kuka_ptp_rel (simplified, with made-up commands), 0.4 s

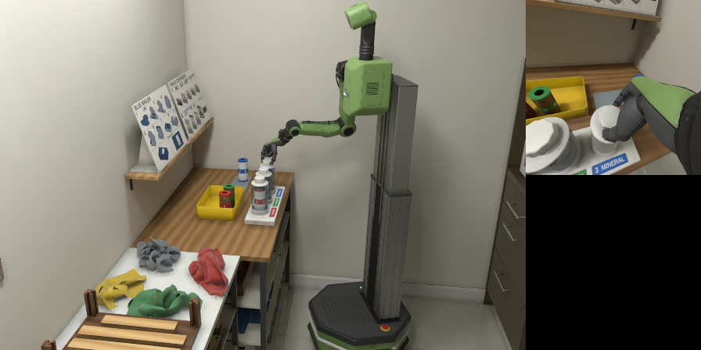R joints -12 22 112 -64 73, 446 -290 204, 29 28 -92, 61 -79 -5, 28, tips 14 15 124, 15 73 126, 6 43 74, -10 40 66. Torso joints 939. Base. Camera 845 2257 1141, -14 -92 -37, -99 15 -1

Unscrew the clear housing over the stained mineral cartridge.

PTP_REL {A1 2.56, A2 -0.97, A3 -0.63, A4 -3.52, A5 -12.93}
GRIP(10.7)
SET_thumb({thumb_x 3.2, thumb_y 26.5, thumb_z -15.2})
SET_index({index_x 3.9, index_y -23.5, index_z -15.6})
SET_middle({middle_x 0.0, middle_y 0.1, middle_z -3.7})
SET_ring({ring_x 0.0, ring_y 0.1, ring_z -2.7})
